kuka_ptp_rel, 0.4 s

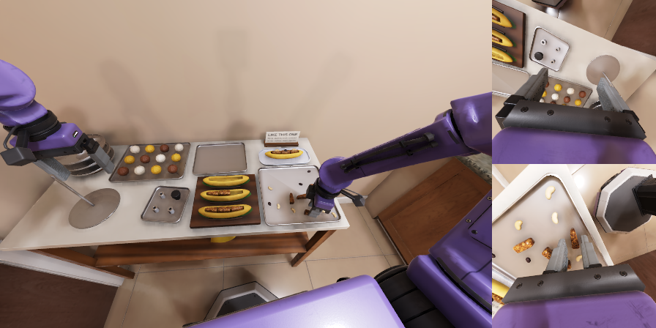R joints 165 23 -9 139 -35 -33 -29, 340 -309 47, 0 0 -100, -87 49 0, 28. L joints 168 16 0 98 7 -84 27, 480 320 265, 0 0 -100, 0 100 0, 94. Torso joints 677. Base. Camera 127 -17 591, 65 -15 -74, -22 -98 0

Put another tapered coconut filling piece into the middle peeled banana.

R: PTP_REL {A1 -3.11, A2 -0.95, A3 0.22, A4 -0.22, A5 -2.41, A6 3.92, A7 0.09}
